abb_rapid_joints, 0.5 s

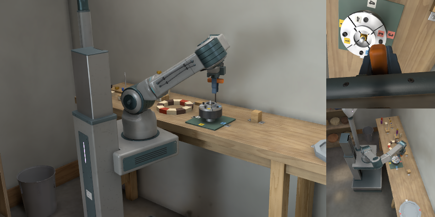R joints 70 58 99 117 124 -83 -71, 460 -43 145, -1 1 -100, 87 48 -1, 17. Torso joints 434. Base. Camera -892 -1448 720, 57 76 -32, 79 -61 -4
MoveAbsJ [69.6,57.6,99.1,117.3,123.6,-82.7,-70.9], vmax, fine, tool0;
g_MoveTo 17.3;
Set_torso [433.6];
Set_base [0.0,0.0,0.0];

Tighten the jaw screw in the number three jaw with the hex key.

MoveAbsJ [70.6,44.1,89.9,117.1,133.4,-71.1,-17.4], vmax, fine, tool0;
g_MoveTo 0.0;
